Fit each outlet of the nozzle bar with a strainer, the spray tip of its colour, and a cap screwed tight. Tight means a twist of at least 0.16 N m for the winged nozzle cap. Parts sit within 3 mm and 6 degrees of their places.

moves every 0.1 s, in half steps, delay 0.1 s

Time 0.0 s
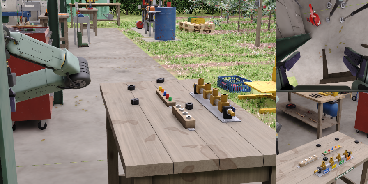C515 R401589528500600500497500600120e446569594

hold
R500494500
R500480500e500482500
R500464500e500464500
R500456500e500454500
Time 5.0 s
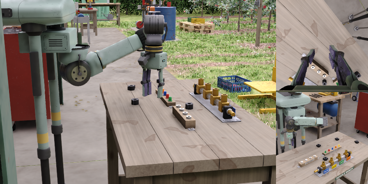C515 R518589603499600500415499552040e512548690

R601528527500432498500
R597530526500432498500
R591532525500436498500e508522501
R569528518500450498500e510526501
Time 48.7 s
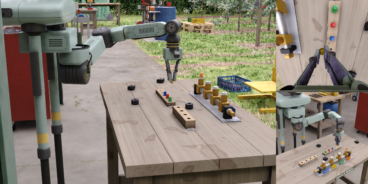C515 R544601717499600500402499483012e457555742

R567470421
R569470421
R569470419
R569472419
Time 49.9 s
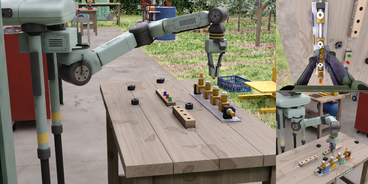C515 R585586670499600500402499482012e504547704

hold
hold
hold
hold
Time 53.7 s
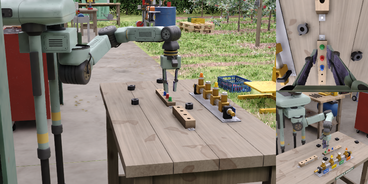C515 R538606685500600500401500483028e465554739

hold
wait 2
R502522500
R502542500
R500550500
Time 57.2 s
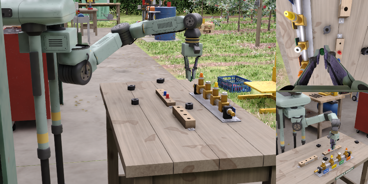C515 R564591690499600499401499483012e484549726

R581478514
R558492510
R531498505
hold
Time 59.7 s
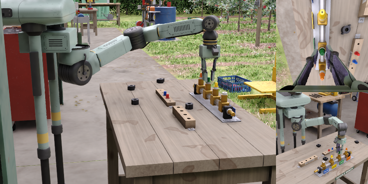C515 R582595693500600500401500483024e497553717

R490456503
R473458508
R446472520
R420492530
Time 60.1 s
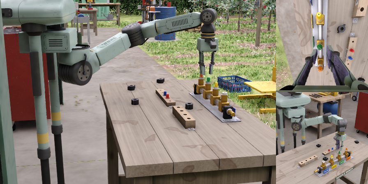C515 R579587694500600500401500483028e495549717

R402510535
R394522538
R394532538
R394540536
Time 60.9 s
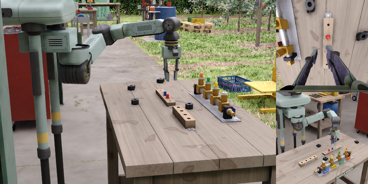C515 R538600708501600500401501483028e457552741

R477536507
hold
R498504500
hold
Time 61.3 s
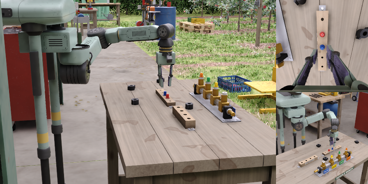C515 R534606710500600500401500483028e450556744

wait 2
R500512500
R500524500
R500536500
R500540500
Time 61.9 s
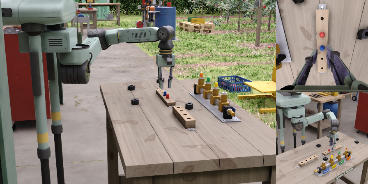C515 R534609710500600500401500483028e451558744

R500536500
R500526500
hold
hold
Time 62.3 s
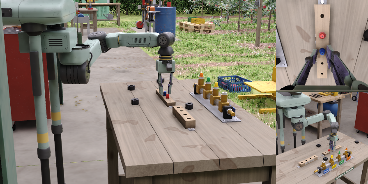C515 R534616710500600500401500483028e451561745

R500500500
R500500500500500500481
hold
hold
hold
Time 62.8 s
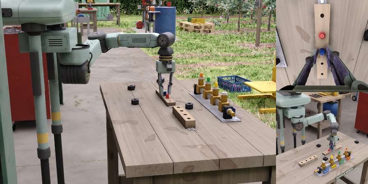C515 R534616710500600500401500483023e450561745

hold
hold
hold
R500500500500500500496
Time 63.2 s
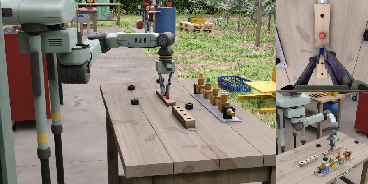C515 R534616710500600500401500483012e450561745

hold
hold
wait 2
R500482500
R502462498
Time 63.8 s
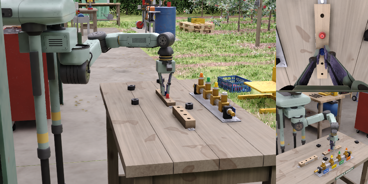C515 R534616710500600500401500483012e450561745

R515442482
R531434463
R548438444
R559448433
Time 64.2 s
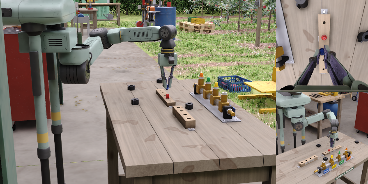C515 R537605706500600500401500483012e455556742

R566458424
R566464424
R569468419
R567472421
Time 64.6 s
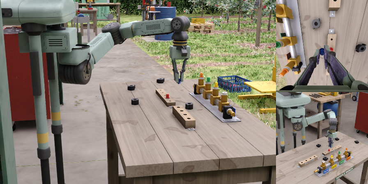C515 R550595691499600500401499483012e472549734

R569476419
R569478419
R571480419
R571482419
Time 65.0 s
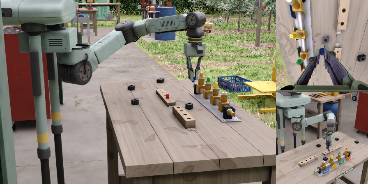C515 R564590674499600500401499483012e490546721

R571484421
R571486421
R569490421
R564494426
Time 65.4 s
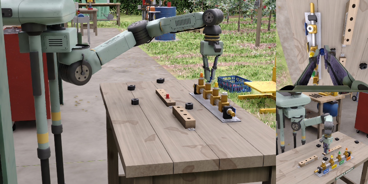C515 R580586657499600500401499483012e505545702

R550500442
R535504462
R518504483
hold
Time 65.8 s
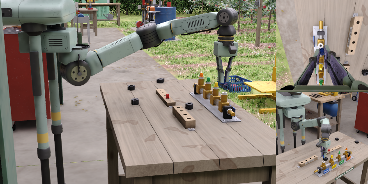C515 R590585644499600500401499483012e513547686

hold
R500502502
hold
hold
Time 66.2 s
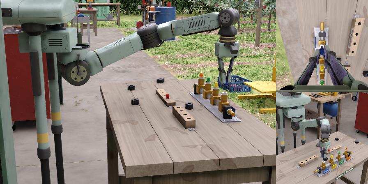C515 R591586643500600500401500483012e514547685

hold
R500518500
R502534500
R502540500
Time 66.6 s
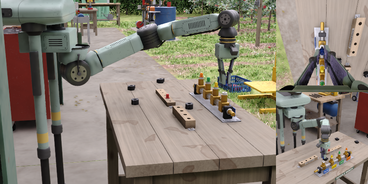C515 R591588643500600500401500483012e514547686

R500530500500498500500
R498522500
R500516500500500500500
hold
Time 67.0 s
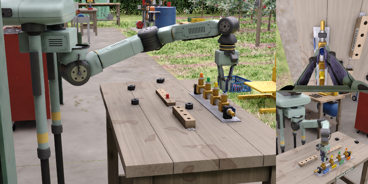C515 R591594643500600500402500482012e514550688

hold
hold
hold
R500500500500500500512
hold
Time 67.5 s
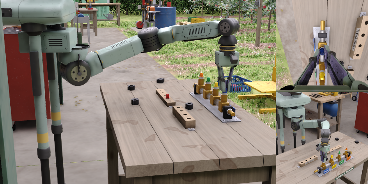C515 R591595643500600500401500483012e514551688

hold
hold
hold
hold
R500490500500500500524
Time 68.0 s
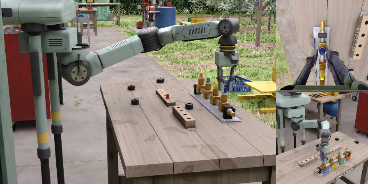C515 R591595643500600500401500483024e514551688

R500474500
R495460505500488500500
R484458513500470500500
R466464529500446500500
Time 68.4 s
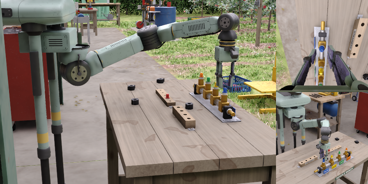C515 R590589644500600500403500477039e514549687

R447472548500422500500
R432486561500406500500
R427500563500400500500
R427516563500400502500e440494584
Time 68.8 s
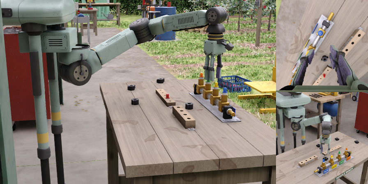C515 R579584654501600500431501428048e505542699

R428530563498398502500e442514583
R436546558498398502500e447528579
R445562549498402502500e453526564
R455574539500402502500e464540556
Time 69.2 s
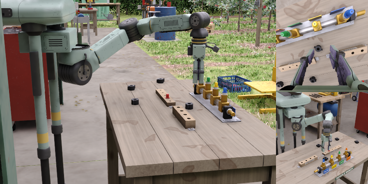C515 R565591666501600500497500400048e493543716

R470584527500404500500e476542542
R482576515500418500500e485526524
R491558507500440502500e492510511
R496534503500462500500
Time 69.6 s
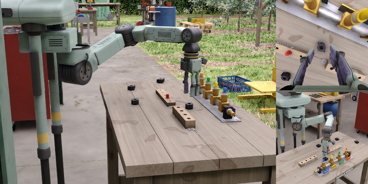C515 R559608671500600500557500418048e486550725

R500514500498484500500
hold
hold
hold
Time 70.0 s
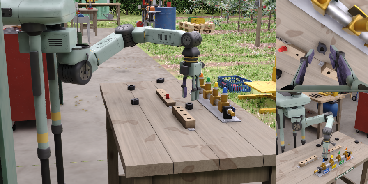C515 R558611672500600500566500425048e486551726

hold
R500520500502498500500
R498542500
R498550500500498500500
R498542502
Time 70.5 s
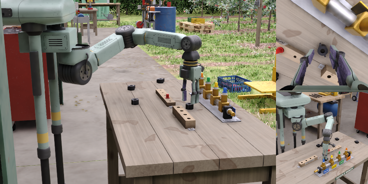C515 R558616671500600501567500426048e487552726

R498532502500500500477
R497530505503500504500
hold
hold
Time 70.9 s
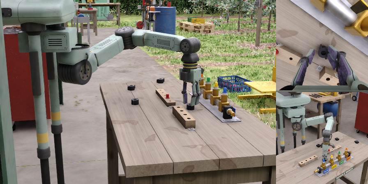C515 R559617671503600498567497426043e486554727

hold
R495526507
hold
hold
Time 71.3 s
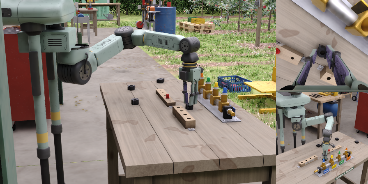C515 R558617671503600498567497426029e486554727

hold
hold
R499514504505500505496
R499496504
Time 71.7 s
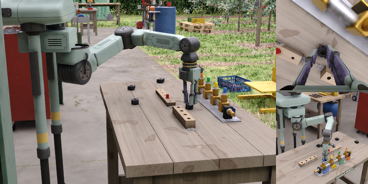C515 R558617671502600498567497426028e486554727

R500486502
R500480500502500500523
R500484500
hold
